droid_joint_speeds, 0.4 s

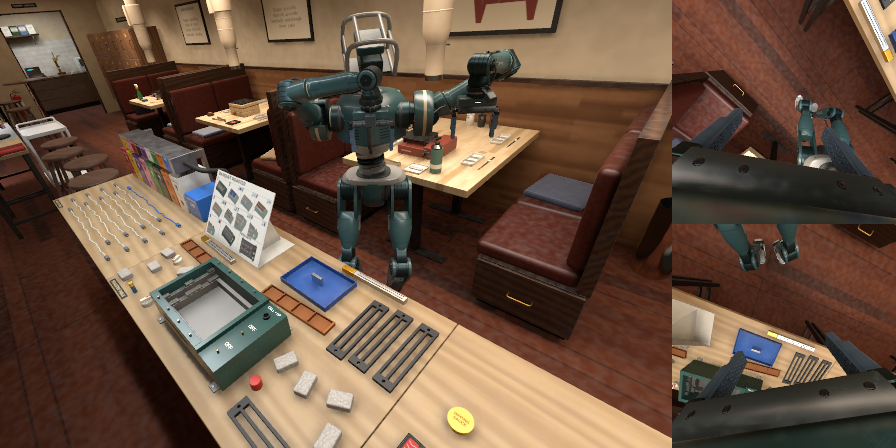R joints 121 8 -91 80 -60 98 -106, 415 29 432, 0 0 -100, 0 100 0, 110. L joints 1 121 22 113 127 -96 31, 328 352 432, 0 0 -100, 0 -100 0, 110. Torso joints 434. Base. Camera 1460 101 814, -83 -17 -54, -15 98 -9

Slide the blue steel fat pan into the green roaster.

[0.00, 0.00, 0.00, 0.00, 0.00, 0.00, 0.00, 0.00, 0.01, -0.01, 0.00, 0.00, 0.00, 0.00, 0.00, 0.00, 0.000, 0.145, -0.138, 0.555]
